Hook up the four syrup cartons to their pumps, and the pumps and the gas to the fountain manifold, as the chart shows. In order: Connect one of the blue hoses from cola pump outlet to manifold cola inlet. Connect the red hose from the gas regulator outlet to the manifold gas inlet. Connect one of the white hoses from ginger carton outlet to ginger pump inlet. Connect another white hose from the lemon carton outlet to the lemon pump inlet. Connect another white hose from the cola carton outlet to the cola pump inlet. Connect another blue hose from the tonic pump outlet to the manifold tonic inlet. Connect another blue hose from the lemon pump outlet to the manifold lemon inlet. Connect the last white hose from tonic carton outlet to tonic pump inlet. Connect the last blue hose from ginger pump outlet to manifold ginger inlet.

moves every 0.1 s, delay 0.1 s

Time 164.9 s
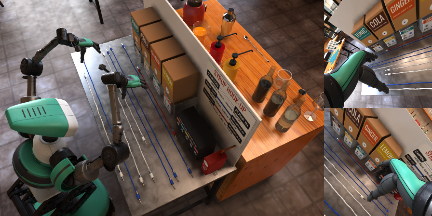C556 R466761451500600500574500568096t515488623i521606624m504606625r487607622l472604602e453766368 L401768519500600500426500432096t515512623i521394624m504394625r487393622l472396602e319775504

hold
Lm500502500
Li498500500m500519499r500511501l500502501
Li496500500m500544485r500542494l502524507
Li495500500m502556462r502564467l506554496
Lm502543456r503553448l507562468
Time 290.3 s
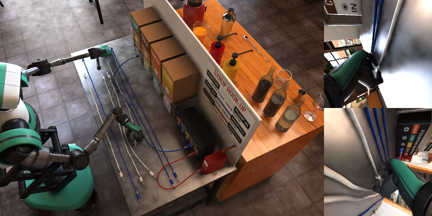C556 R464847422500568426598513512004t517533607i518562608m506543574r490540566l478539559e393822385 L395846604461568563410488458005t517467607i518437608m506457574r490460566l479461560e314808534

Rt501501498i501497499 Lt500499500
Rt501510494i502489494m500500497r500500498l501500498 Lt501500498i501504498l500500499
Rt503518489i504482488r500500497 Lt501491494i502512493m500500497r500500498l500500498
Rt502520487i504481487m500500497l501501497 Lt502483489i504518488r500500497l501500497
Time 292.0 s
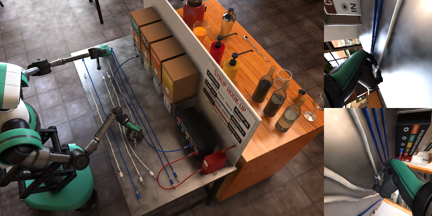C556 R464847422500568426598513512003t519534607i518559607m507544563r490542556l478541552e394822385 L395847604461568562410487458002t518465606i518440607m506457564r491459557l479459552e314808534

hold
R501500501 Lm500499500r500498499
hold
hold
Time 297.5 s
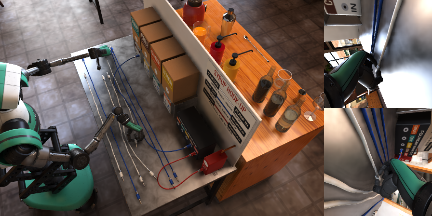C556 R465847422500568427599512512005t517533607i518562607m507543574r490540566l478539560e394822386 L395847604461568562410487458002t518465606i518440607m506455563r490457556l478458551e314808534

Rt500497499
Rt501505496i501493496m500500499r500500498l501500498
Rt502514491i503485490m500500497r500500497l501500497
Rt503521487i504481486
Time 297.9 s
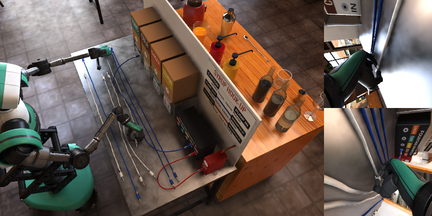C556 R465847422500568427599512512003t517533606i518560607m507543574r490540565l479539559e394822386 L395847604461568562410487458002t518465606i518440607m506455563r490457556l478458551e314808534

Rt503520488i504482489m500500497r500500497l501500497
Rt502520488i502481489m500500497r500500497
Rm500500497l501500497
Rm500500497r500500497
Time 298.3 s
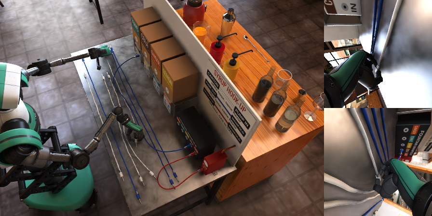C556 R465848422500568427599512512002t518535606i518560606m507543570r490540562l479539556e394822386 L395847604461568562410487458002t518465606i518440607m506455563r490457556l478458551e314808534

R499505500t503520487m500500497l500500498 L498507501
R499497501 L499499500
R498487502i504480488m500500497r500501497l500501498 L499489498
R495475502499498500500t502519487i504482488m500500497 L497477496501501501500
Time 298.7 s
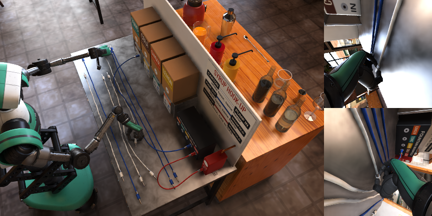C556 R465847423499568426598514512002t518535606i518559607m507543567r490540560l479539554e394822386 L395846604461568562410486458002t518465606i518440608m506455563r490457556l478458551e314808534

R490468501499495498500t500515490i503486491l500501498 L492469492502503499500t501483488i503517491m500500499
R484464500498491497500t500511493i502490494m500500497r500501498l500501498 L486465486503505499500t500487491i502513494m500499498r500499499l500499499
R480460500497488497500t499510494m500501498 L481463483504506499500t500489492i502510495
R478458500497486496500t500512492i502488493r500501499l500501499 L479461483505508499500t500487491i502512494
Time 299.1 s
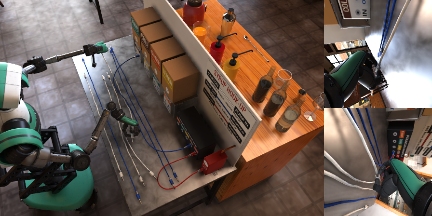C556 R460832423509566425597511522002t518534606i519559607m507543563r490541556l479541551e395821383 L391832600465566567408489463003t518465606i519441608m506455562r490457555l478457550e306805537

R477457500496485495500t500515491i502486491m500502500r499502500l500501500e500501488 L478459483505509499500t501485490i502514492m500500501l500501500
R478455499496485495500t501517490i503484490r499502500e496505496 L478457483505508499500t501483489i502516490
R480454498496485496500t502519488i504483488e494506502 L479457484505508498500t502481487i504518488m500501501r500500501
R483453497496485496500t502521486i503481486e496503504 L480456486504509498500t503479486i504520487
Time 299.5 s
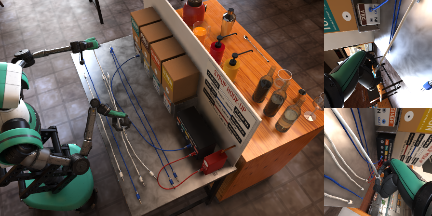C556 R451812423531561427590505543003t517534606i519559607m507545562r490543556l478542551e394822379 L382814593476560576404494474003t517465605i520441609m506454562r490456555l478458550e289796541

R485453496497485495500e499500504 L481455489504509499500
R485456496497486495500e501498506 L484456489505508499500t503477485i504522486e468421499
R486459497497486496500e501497510 L486458488505508499500e473413490
R488462497497488497500t502518489i503483489e501497512 L484458489504508499500e474422479
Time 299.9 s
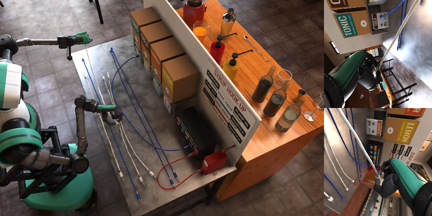C556 R445792422552554434578501562003t517535606i519559607m507546562r490543556l478542551e394823380 L375795588487554583401497487002t517465606i518441609m506455562r490456556l478458550e274770543

R490467497497490497500t501514492i502486492m500500499r500501499l500501499e501497513 L482457490503508498500
R493478498498493497500t500509495i501490495r500501498e500498509 L486469493502505498500
Ri502491495r500501499 L493487498501502499500
R500500501 Lt504478485
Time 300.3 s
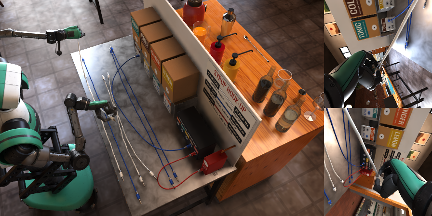C556 R442780421562550440570500572003t517534606i518559608m507546562r490544555l478543550e394822385 L369780584496550587400500496002t517465606i518441609m506455562r490456556l478458550e264744533

Rt501509495i502491494m500500501r500500501l501499501 L501500501t503482488i504518488r500500499
Lt502486492i502514492m500499499l500499499
Lt502489494i502511494l501499500
Ll501500500
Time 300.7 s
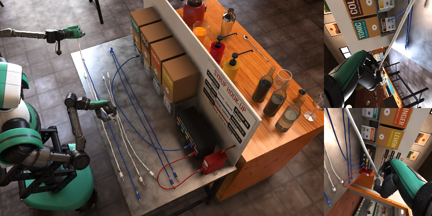C556 R442780421562550440570500572003t517534606i519559607m507546562r490544556l478542550e394822385 L369780584497550587400500496002t517465606i518441609m506455562r490456555l478458550e263743533

Lm500500501
hold
hold
hold
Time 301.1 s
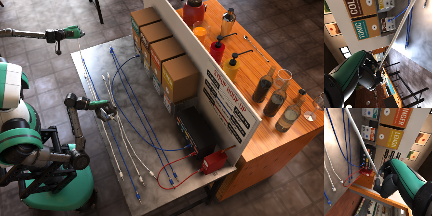C556 R442780421562550440570500572003t517534606i518559607m507546562r490544556l478542551e394822385 L369780584497550587400500496003t517466606i518441609m506454562r490456555l478458550e263743533

hold
hold
hold
hold
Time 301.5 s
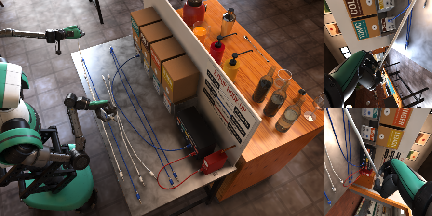C556 R442780421562550440570500572003t517534606i518559607m507546562r490544556l478542551e394822385 L369780584497550587400500496003t517466606i518441609m506454562r490456555l478458550e263743533

B502500500
B508499500
B516499499
B523499499
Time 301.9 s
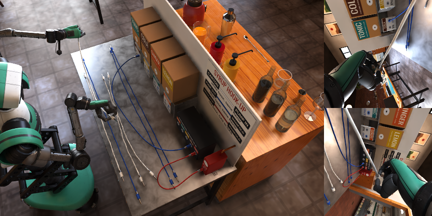C556 R443780422562550440570500572003t517534606i518559607m507546562r490544556l478542551e395822386 L370780585497550587400501496003t517466606i518441609m506454562r490456555l478458550e265743533

B529498498
B534497498
B536498498
B538498498
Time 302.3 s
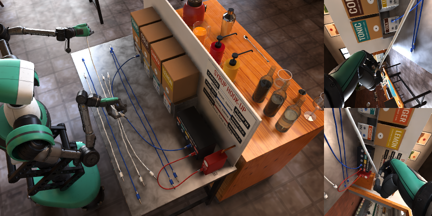C556 R457780426562550439570500571003t517534606i518559607m507546562r490544556l478542551e406822390 L384780589497550587400500497003t517466606i518441609m506454562r490456555l478458550e277743538

B538497498
B536497498
B533498498
B528498499
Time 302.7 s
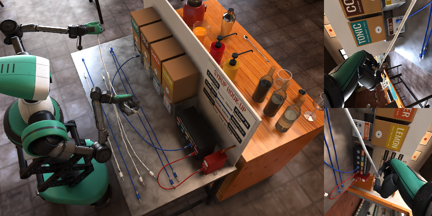C556 R472781431561550439570500571003t517534606i518559607m507546562r490544556l478542551e421822395 L401780595498550587400500497003t517466606i518441609m506454562r490456555l478458550e293743544

B522498499
B515499499
L498498499500500500500 B508500499
hold
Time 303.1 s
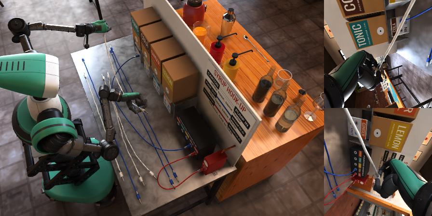C556 R480781433561550439571500571003t517534606i518559607m507546562r490544556l478542551e431822398 L409780597498550587400500497003t517466606i518441609m506454562r490456555l478458550e302743547

Rt500508496i502490494
hold
hold
hold
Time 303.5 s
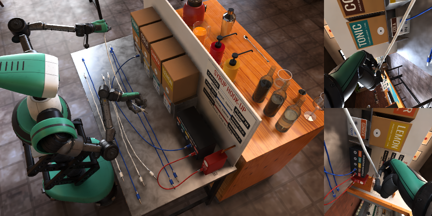C556 R480780433561550439571500571003t517534606i519559607m507546562r490544556l478542551e431822398 L409780597498550587400500498003t517466606i518441609m506454562r490456555l478458550e303743548

hold
hold
hold
hold
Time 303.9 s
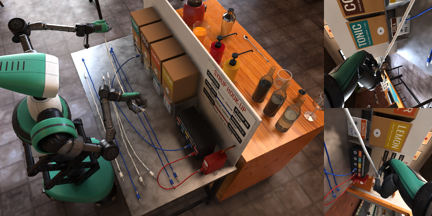C556 R480780433561550439571500571003t517534606i519559607m507546562r490544556l478542551e431822398 L409780597498550587400500498003t517466606i518441609m506454562r490456555l478458550e303743548

Le499507502
Li502511493m500501500r499500501l500500501e498516505
Le498522507
Le499520506
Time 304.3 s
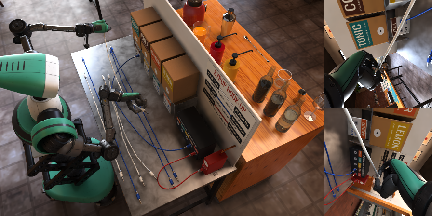C556 R480780433561550439571500571003t517534606i519559607m507546562r490544556l478542551e431822398 L409780597498550587400500498003t517466606i518441609m506455563r490456556l478458550e303747549

Le500517505
hold
hold
hold
